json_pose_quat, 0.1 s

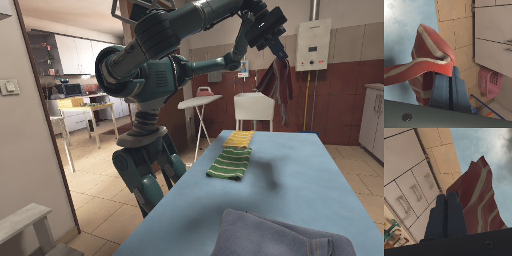R 583 -109 1213, 53 12 -84, -85 7 -52, 3. L 586 128 1226, 53 0 -85, 81 -32 50, 2. Base. Camera 574 -763 1172, -40 88 -25, 91 40 -8
{"right": {"position": [0.583, -0.109, 1.213], "rotation": [0.241, -0.667, 0.690, -0.146], "gripper": 0.003}, "left": {"position": [0.586, 0.128, 1.226], "rotation": [0.160, 0.779, 0.563, 0.225], "gripper": 0.002}, "base": [0.000, 0.000, 0.000]}

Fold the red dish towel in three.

{"right": {"gripper": 0.005}, "left": {"position": [0.585, 0.127, 1.227], "rotation": [0.141, 0.816, 0.508, 0.236], "gripper": 0.001}}
